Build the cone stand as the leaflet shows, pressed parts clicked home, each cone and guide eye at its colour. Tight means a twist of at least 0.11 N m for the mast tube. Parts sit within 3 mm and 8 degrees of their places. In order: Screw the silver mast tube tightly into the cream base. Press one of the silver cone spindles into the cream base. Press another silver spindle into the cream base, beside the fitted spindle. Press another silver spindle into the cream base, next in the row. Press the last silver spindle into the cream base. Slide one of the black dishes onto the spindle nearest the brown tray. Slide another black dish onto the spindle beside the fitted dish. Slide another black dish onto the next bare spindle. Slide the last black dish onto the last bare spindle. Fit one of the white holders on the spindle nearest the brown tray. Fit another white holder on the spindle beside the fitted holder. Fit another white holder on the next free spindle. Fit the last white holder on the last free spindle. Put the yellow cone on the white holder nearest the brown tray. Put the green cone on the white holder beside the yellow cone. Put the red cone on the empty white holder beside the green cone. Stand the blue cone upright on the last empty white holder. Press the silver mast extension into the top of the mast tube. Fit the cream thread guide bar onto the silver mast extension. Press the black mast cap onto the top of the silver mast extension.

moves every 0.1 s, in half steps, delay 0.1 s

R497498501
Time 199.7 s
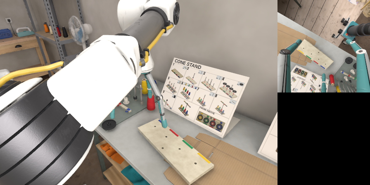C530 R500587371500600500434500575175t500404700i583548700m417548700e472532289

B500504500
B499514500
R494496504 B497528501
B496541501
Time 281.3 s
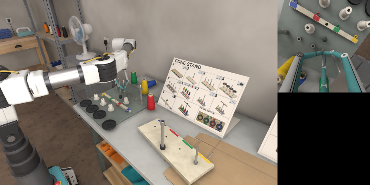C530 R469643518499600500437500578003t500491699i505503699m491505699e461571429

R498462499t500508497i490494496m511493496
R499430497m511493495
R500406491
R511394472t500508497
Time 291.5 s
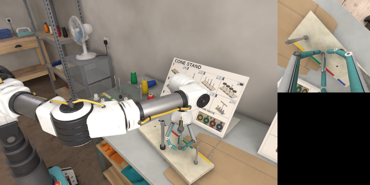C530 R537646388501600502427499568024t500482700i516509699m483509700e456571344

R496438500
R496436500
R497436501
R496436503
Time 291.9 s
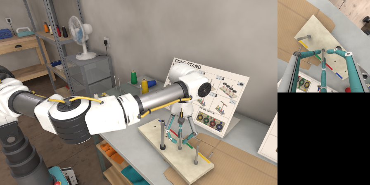C530 R537635388502600502427499568024t500482700i516509699m484509699e456568344

R495442502
R496450500
R496468498
hold
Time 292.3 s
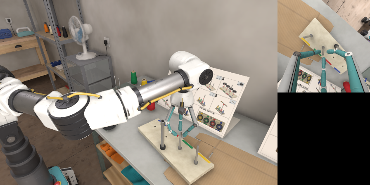C530 R537627388502600502427499568024t500482700i516509699m484509699e457566344

R497494501
hold
hold
hold
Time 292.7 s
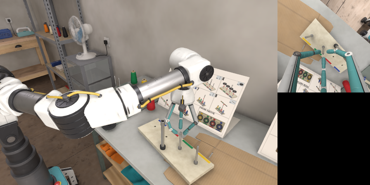C530 R537625388501600502427499568024t500482700i516509699m484509699e457566345

Rt500505500i496498500m504498500
hold
Rt500505500i496498500m504498500
R496496500t500505500i496498500m504498500
Rt500505500i496498500m504498500
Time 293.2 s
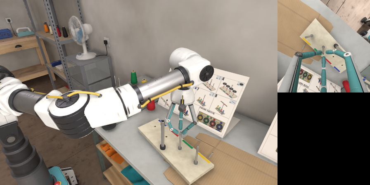C530 R537625388501600502427500568014t500487700i512507699m488507699e457566345

Rt500505500i496498500m504498500
Rt500505500i496497500m504498500
Rt500505500i496497500m504497500
Rt500504500i496497500m504497500
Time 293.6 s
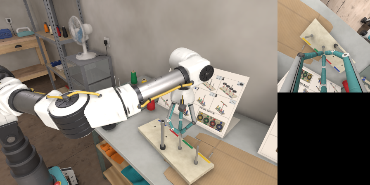C530 R537625388501600502427500568003t500493700i508505699m492505699e457566345

Ri495497500m505497500
R497502501t500506498i494497498m506497498
R497510501t500507497i493496497m507496497
R496518500
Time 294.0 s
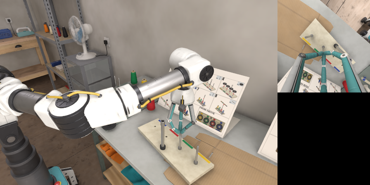C530 R537626388501600502427500568000t500495700i505503700m495504700e457566345

R496524500t500507498
R496526498t500510497i490494496m510494496
hold
Ri489493495m512493496
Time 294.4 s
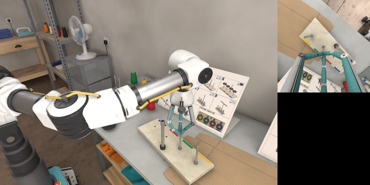C530 R537627388502600503427500568000t500496700i504504700m494504699e457567345

Rt500512496i488492494m513492495
Rt500513496i487491494m514491494
Rt500514495i486491493m516490493
Rt500515495i484490493m517489493
R496512498t500516494i483489492m519488492
R496502500t500517494i482488491m520487491
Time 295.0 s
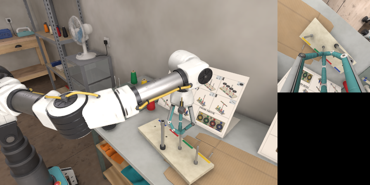C530 R537627388502600503427500568000t500496699i504504699m494504699e457567345

R496494500t500518493i481487490m521487490
R496486500t500519492i479487489m522486489
R496486500t500520492i478486488m524485488
R494488499t500518493i479486489m522486489
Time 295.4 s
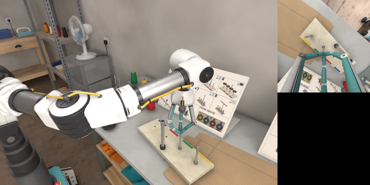C530 R537626388501600502427499568000t500497699i504504699m495503699e457566345

Rt500512496i486490493m515491494
Rt500510496i488491494m513492494
Rt500512496i486490494m515491494
Rt500513495i485489493m516490493
Rt500511496i487491494m514491494
Rt500500498i497497497m504497497
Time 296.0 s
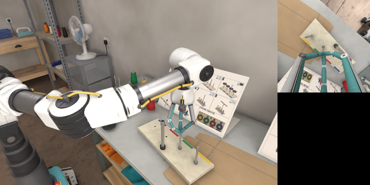C530 R537625388501600502427500568000t500497699i504504700m495504700e457566345

Rt500489500i508503499m493503499
Rt500486500i511505500m489506500
hold
hold
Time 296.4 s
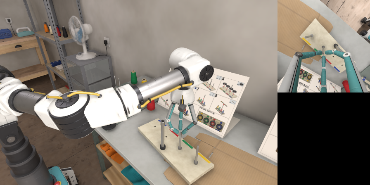C530 R537625388501600502427500568017t500484699i513507699m487507699e457566345

Ri502501500
hold
R497504501
R497518501
R497536501
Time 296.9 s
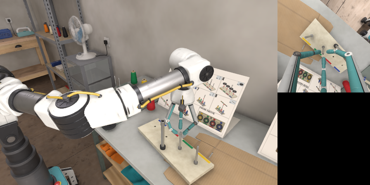C530 R537626388501600502427500568023t500482699i516509699m484509700e457566345

R496550500
R496558498
R496560498
R496556498
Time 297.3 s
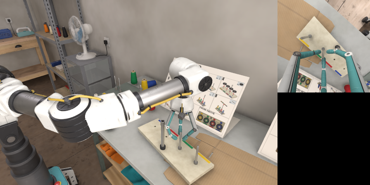C530 R537635388501600502427500568023t500482699i516509699m484509700e456568344

R496550500
R497536501
hold
R497506501
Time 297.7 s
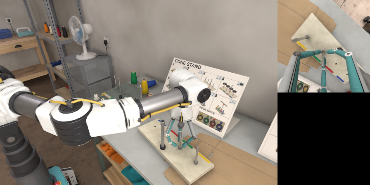C530 R537643388501600502427500568023t500482699i516509699m484509700e456571344

hold
hold
R496496500
Rt500503500i498499500m503499500
Rt500505500i496498500m505497500
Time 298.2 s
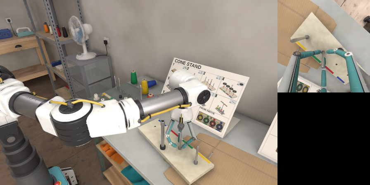C530 R537644388501600502427500568023t500482699i516509699m484509700e456571344

Ri496498500
Rt500505500i496498500m504497500
Rt500505500i496498500m505497500
Rt500505500i496497500
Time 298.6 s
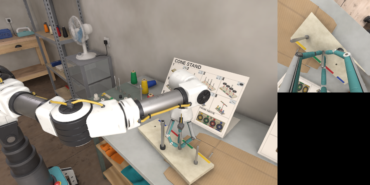C530 R537644388501600502427499568011t500489699i511506699m489506700e456571343

Rt500505500i496497500m500500499
Rt500500499i496497500
Rt500499500i496498500m500500499
Ri496498500
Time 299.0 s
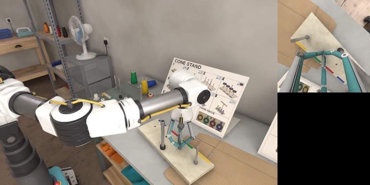C530 R537644388501600502427500568006t500491699i506503699m489507700e456571344

Rt500506499i496498498m506496498
Rt500510497i491495496m511493496
Ri492496496m510494496
Rt500508497i491495496m511493496
hold
Rt500508497
hold
hold
Ri490496496m511492495
hold
R496494503
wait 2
R496490503
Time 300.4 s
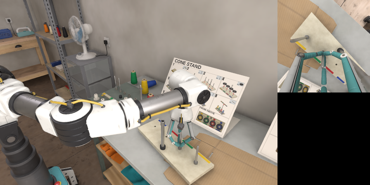C530 R537644388501600502427500568001t500493699i503502699m491506699e456571344

R496484503t500509496i490496495m512491494
Rt500510496i488495494m513490494
Rt500511495i487494493m514489493
Rt500511496i487494494
hold
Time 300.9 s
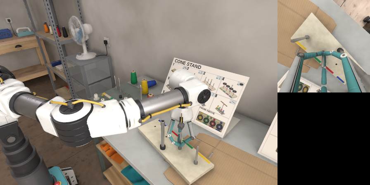C530 R537644388501600502427499568001t500493699i503501698m491506699e456571343

hold
Rt500506498i493497497m507495497
Rt500500499i500501500m499500500
Rt500499500i501501500
Rt500499500i501501500m498501500
Rt500499500i501501500m498501500
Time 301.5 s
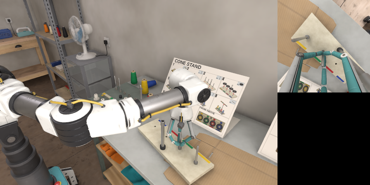C530 R537643388501600502427499568004t500491699i505502699m490507699e456571343

Rt500498500i502501500m497502500
Rt500492500i509506500m493503500
Rt500490500i509506500m495502500
Rt500494500i507505500m498500500
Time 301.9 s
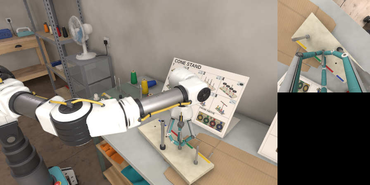C530 R537642388501600502427499568013t500487699i508504699m486509699e456571344

Rt500499500i503502500
R496488500
R496472500
R497444501
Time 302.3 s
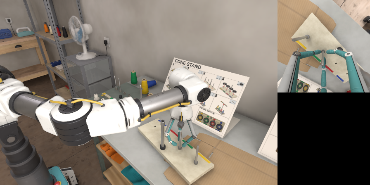C530 R537642388501600502427499568023t500481699i515509699m484509699e456571344

R497414501
R496392500e508468515
R496378500e510464520
R491382509e511462523
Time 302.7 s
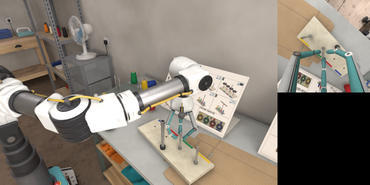C530 R537628388502600502427499568023t500482699i515509699m484509699e457566345

R483396527
R469424551
R455456576
R444482598497498501500
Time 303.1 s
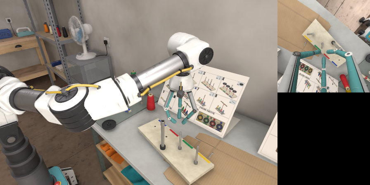C530 R535613392502600503427499568023t500482699i515509699m484509699e458562347

R437496612
R433500621
R430500622
R430500622
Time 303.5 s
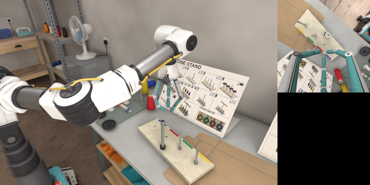C530 R525611410502600501426500567023t500482699i515509699m484509699e459562351

R430500622
R432500623e519492553
R432500623
R430500622
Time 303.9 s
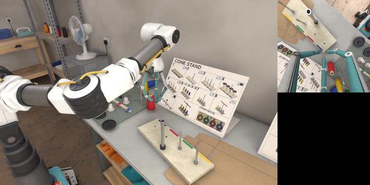C530 R514611431502600501426500567023t500482699i515509699m484509699e463561359

R430500622499498502500
R430500622
R430500622
R432502623
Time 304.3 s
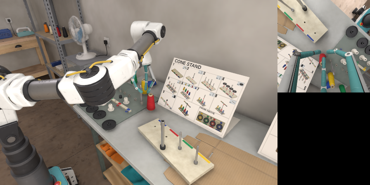C530 R501612454501600500426500567023t500482699i515509699m484509699e467559376

R432500623
R432500623
R430500622e500492598
R430500622e494490599
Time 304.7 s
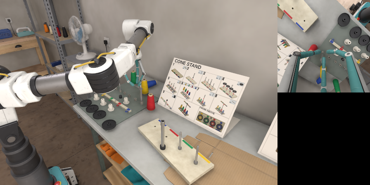C530 R491612473501600500426500567023t500482699i515509699m484509699e468559389

R430500622500498500500
R430500622
R432502623
R432502623
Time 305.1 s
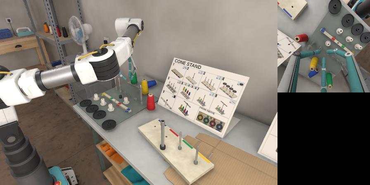C530 R478613496500600500425500566023t500482699i515509699m484509699e465556412

R430502622
R434502615
R439502604
R451512583
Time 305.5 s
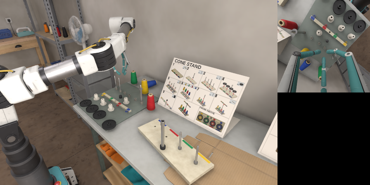C530 R468614515500600500425500566023t500482699i515509699m484509699e460556427

R465526559
R479536534
R490534515
R496526505
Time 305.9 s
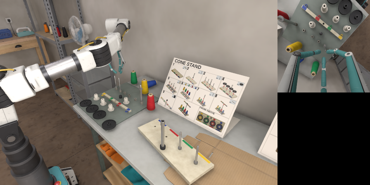C530 R462618527500600500425500566023t500482699i515509699m484509699e455558438

R496516500
R496510498
hold
hold
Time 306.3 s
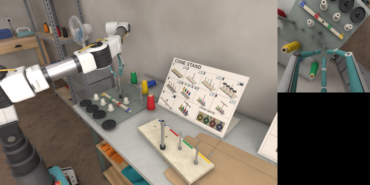C530 R462622527500600500425500566023t500482699i515509699m484509699e455560438

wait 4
R498498499
hold
hold
R493512501499500502500
R488528501
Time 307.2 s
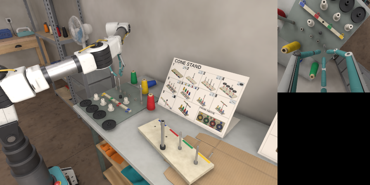C530 R462622527500600500425500566023t500482699i515509699m484509699e455560438

R488542501
R491548500
R496550500
R496552498
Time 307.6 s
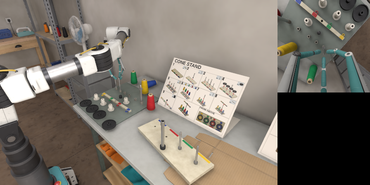C530 R461629527500600500425500566023t500482699i515509699m484509699e456563438

R498552499
R496552498
R497548501
R496544500
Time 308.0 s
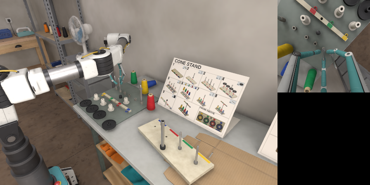C530 R461639527500600500425500566023t500482699i515509699m484509699e456568438

R497528501
hold
hold
hold
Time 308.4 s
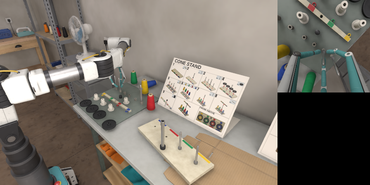C530 R461644527500600500425500566023t500482699i515509699m484509699e456571438

Rt500502500i499499500m502499500
Rt500505500i497498500m504498500
Rm504498500
Rt500505500i497498500m504498500
Rt500505500i497498500m504498500
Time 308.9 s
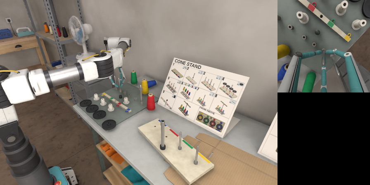C530 R461644527500600500425500566015t500486699i513507699m488507699e456571438

Rt500505500i497498500m504498500
Rt500505500i497498500m504498500
Rt500505500i497498500m504497500
Rt500499500i497498501m500499500
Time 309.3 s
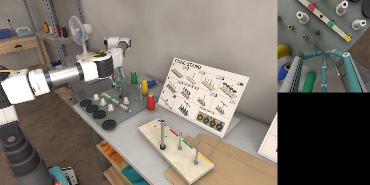C530 R461644527500600500425500566006t500492700i509505699m492506700e456571438

Rt500501499i500501500m501498499
Rt500507498i495497498m507495497
Rt500512496i490494495m513493495
R496494498
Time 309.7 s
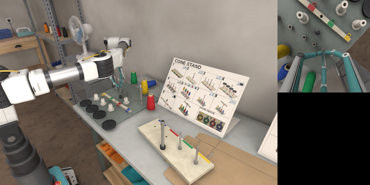C530 R461644527500600500425500566004t500493699i508505699m492505700e456571438

R496482498t500508497
R498462499m511492495
R498432499i489494495
R501408494
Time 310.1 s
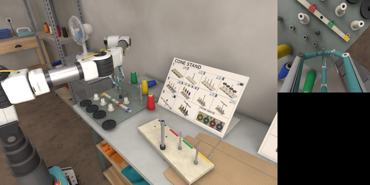C530 R461640527500600500425500566003t500494699i508505699m493505699e456570438

R511396472500498500500
R526400446498496499500
R542426418498494499500
R551454398500492500500
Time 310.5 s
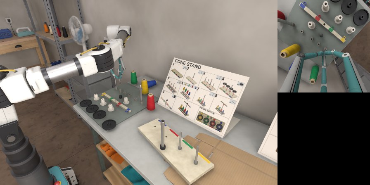C530 R464624522500600500424500565003t500494699i508505699m493505699e458562434

R557482385499492502500
R561492383499490502500
R562498381497490501500
R559498382498490499500
